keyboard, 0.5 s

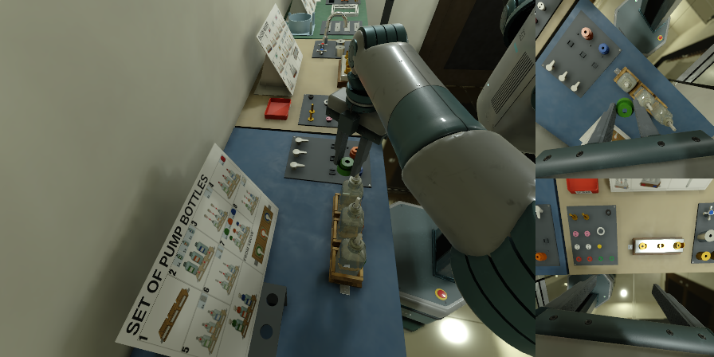R 412 386 1045, 0 100 0, 36 0 93, 128. L 157 440 400, 0 100 0, 63 0 -77, 39. Base. Camera 662, -5 77 64, 100 7 0

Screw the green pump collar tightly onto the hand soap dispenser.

L> d2 r12 s109 q27 x10
